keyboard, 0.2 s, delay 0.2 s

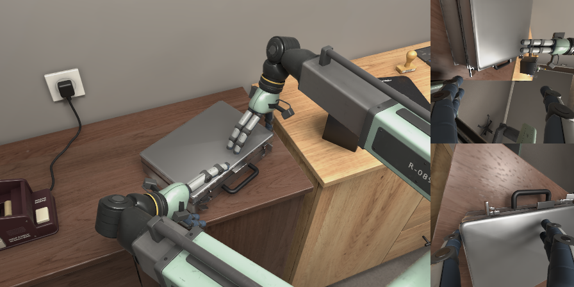R 101 737 731, -24 94 -24, -66 -34 -67, 126, tips 0 -75 146, 12 74 147, -12 74 147. L -7 705 527, 66 50 56, 38 -87 33, 126, tips 0 75 145, 12 -74 147, -12 -74 147. Camera 797, 1 72 70, 100 -1 0

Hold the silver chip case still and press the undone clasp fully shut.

R> a1 f1 s1 L> d4 w6
